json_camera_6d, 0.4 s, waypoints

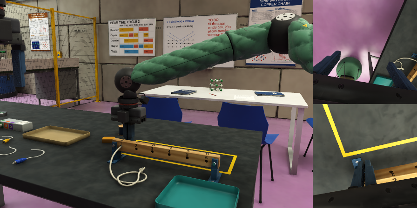R -93 128 882, 0 98 19, 91 8 -41, 4. L -301 -36 474, -1 98 19, 35 -18 92, 110. Camera 1202, 1 -98 -19
{"right": {"position": [-0.093, 0.128, 0.882], "rotation": [0.413, -0.172, 0.894, 0.911, 0.081, -0.405], "gripper": 0.004}, "left": {"position": [-0.301, -0.036, 0.474], "rotation": [-0.937, -0.071, 0.341, 0.348, -0.175, 0.921], "gripper": 0.110}}

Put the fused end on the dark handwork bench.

{"right": {"position": [-0.063, 0.130, 0.923], "rotation": [0.404, -0.177, 0.897, 0.915, 0.084, -0.396], "gripper": 0.000}, "left": {"position": [-0.301, -0.037, 0.474], "rotation": [-0.937, -0.072, 0.341, 0.348, -0.176, 0.921], "gripper": 0.110}}
